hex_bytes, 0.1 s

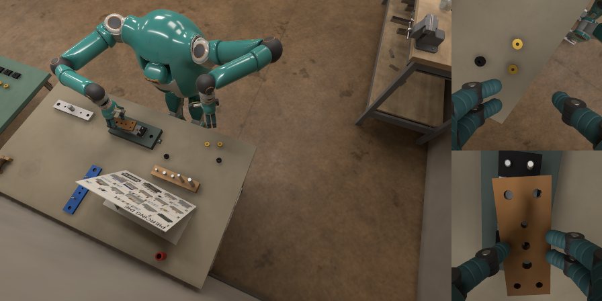R -559 1007 604, 0 100 -1, -23 -1 -97, 37, tips 0 -26 145, 12 27 146, -12 27 146. L -90 913 561, 0 100 -1, -14 1 99, 52, tips 0 35 146, 12 -34 146, -12 -34 147. Base. Camera 1983, -2 92 40, 100 2 0

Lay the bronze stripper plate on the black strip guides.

8847C285280F8028B6D32800800800800800800800800800800800800800800800968800800800800800800800800800800800800
